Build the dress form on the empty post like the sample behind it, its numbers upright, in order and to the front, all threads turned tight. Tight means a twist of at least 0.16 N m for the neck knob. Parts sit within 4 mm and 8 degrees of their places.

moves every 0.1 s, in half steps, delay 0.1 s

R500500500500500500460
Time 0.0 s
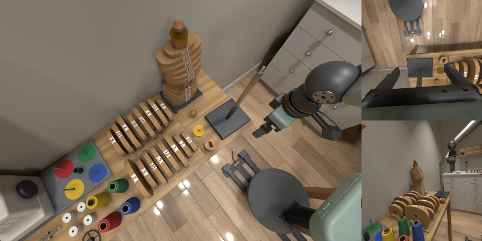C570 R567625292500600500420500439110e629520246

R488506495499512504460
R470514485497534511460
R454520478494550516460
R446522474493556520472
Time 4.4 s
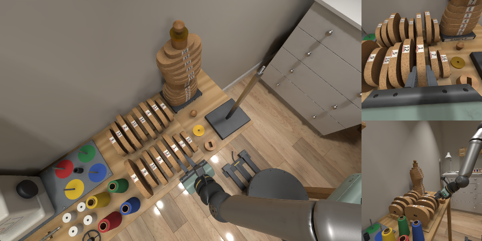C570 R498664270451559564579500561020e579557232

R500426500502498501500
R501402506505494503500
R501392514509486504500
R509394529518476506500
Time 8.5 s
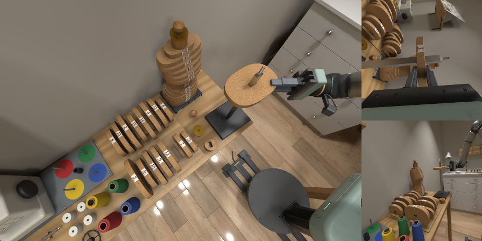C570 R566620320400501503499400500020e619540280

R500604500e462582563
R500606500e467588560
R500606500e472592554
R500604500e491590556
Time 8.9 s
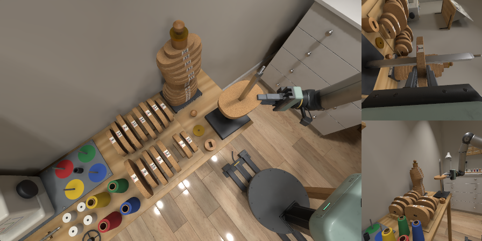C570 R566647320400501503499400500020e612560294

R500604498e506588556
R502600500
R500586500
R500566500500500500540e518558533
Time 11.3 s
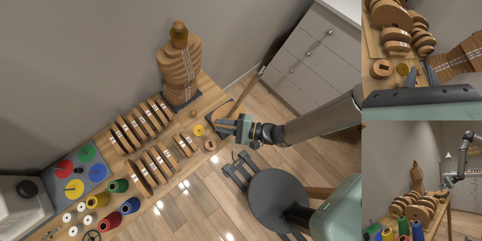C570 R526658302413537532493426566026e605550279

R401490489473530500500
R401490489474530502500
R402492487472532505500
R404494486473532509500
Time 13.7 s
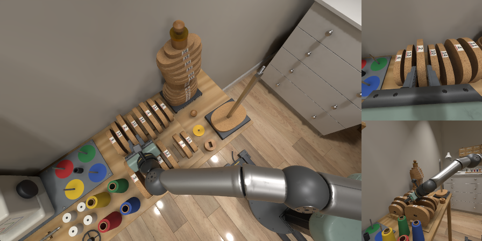C570 R449663290448551568580500561026e566605246

hold
R500500500
hold
R500494500
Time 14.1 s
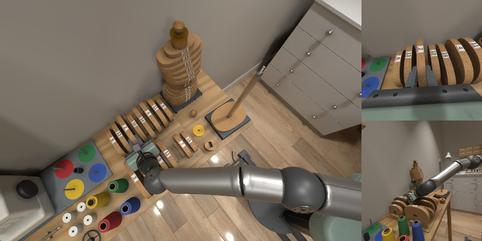C570 R449663290448551568580501561020e565606245

R500466500
R500432500502498500500
R504406499504496501500
R507398496507494502500
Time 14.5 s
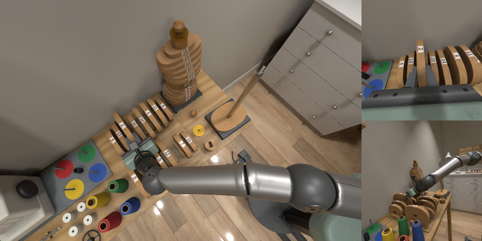C570 R449647290446550568578500562020e567595247

R516394496514488505500
R526396498522482505500
R543404506527480502500
R557414513533478500500
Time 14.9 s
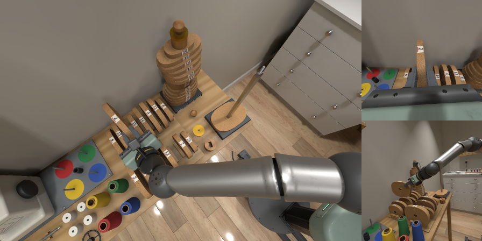C570 R455627290437538567570492571020e575569250

R569424520537476499500
R576434523538476497500
R578438526538478495500
R581442528538480497500
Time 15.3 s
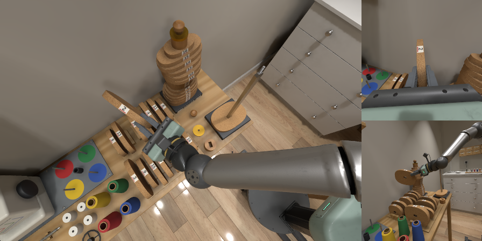C570 R471612295425521563556469577020e589548251

R582444525538478497500
R582446523538478495500
R584448525538478495500
R584450523538478497500
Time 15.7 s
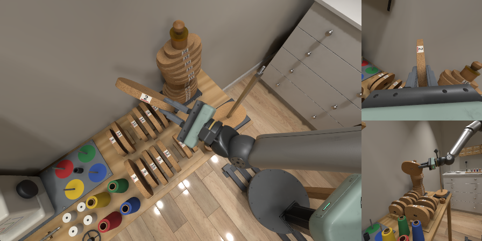C570 R490599300416506553542445573020e605535254

R586452522538478497500
R586454522538478495500
R588458522538478495500
R589460519536480495500e558470494
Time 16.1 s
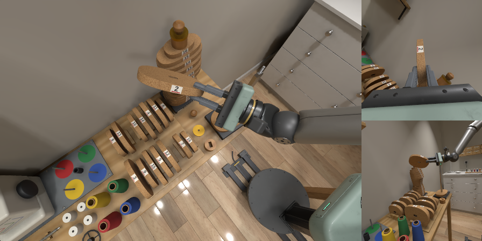C570 R510589305408496538528425560020e621526255

R591462519536480495500
R591464519536480495500
R594472522536480495500
R594478522538478495500
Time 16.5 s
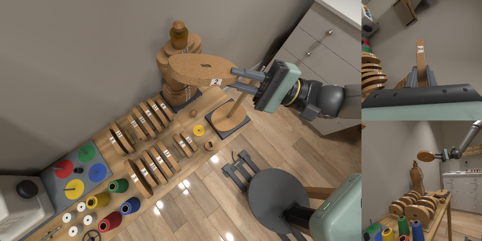C570 R531582309403493522516410541020e633520254

R594486524537478493500
R595498528535480493500
R594506531535480493500
R591514535533480492500
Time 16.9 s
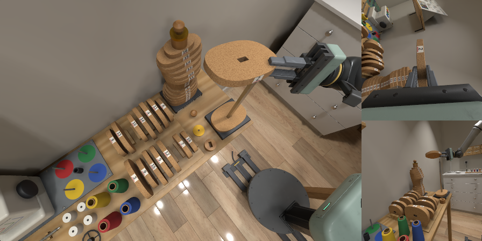C570 R553582314400496504505402517020e641519256

R578518532529484493500
R558516527523488494500
R531510517514494497500
hold
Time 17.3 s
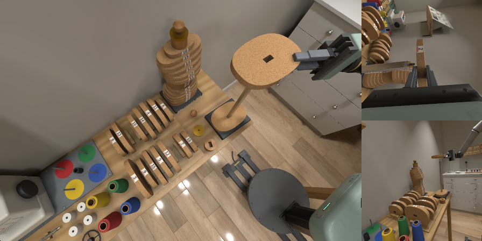C570 R567585319400501494499400501020e643521261

hold
hold
R500500500500498502500
R500500500
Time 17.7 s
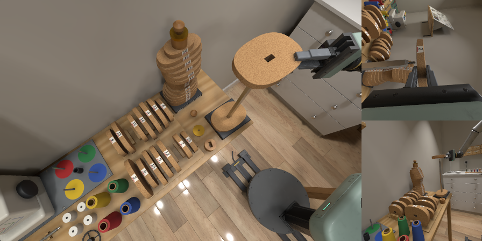C570 R567585319400501493499400500020e643521262

R500514500
R502540500
R500556500498502500500
R500554500
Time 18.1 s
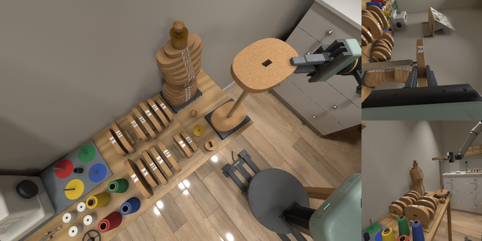C570 R567594319400500494500400501020e641524267

R500556500e476524537
R500570500e470532546
R500586500
R500596500
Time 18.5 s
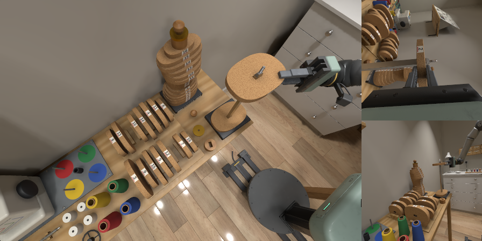C570 R567611319400500494500400501020e635531277

R500604500
R500606500
R500604500
R500604500e469582559
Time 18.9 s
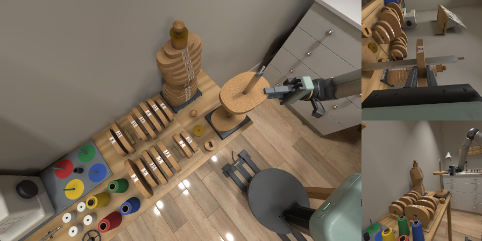C570 R567632319400500494500400501020e629547293

R500606500e470588555
R500606500e476590553
R502604500e481592548
R500604500
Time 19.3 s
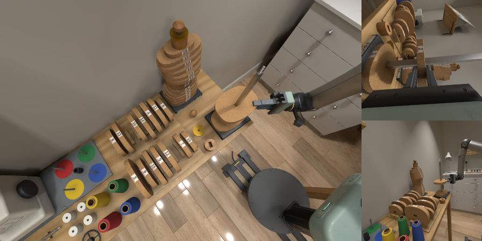C570 R567656319400500494500400501020e623567305

R500596500500500500510
R500578500500500500506
R501550498
R500520498
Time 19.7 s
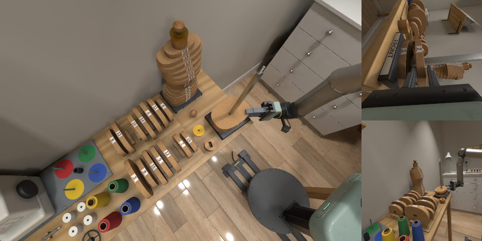C570 R567673319400500494500400501026e622584311

R500504500
hold
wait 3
R537496501500500498500
R564490499495502495500
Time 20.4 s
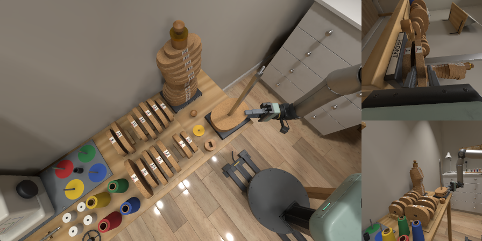C570 R567673319400500494500400501026e623583311

R534466486483510488500e506444484
R482446467471518480500
R442448458465522476500
R426460460463522476500
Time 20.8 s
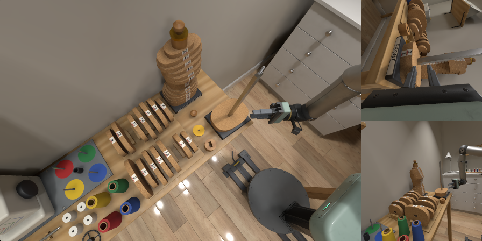C570 R570665314401512503489402518026e622566303

R414470461464524480500
R408476461465526482500e462434427
R406480459465526484500e461444425
R405484455466526486500e464454430
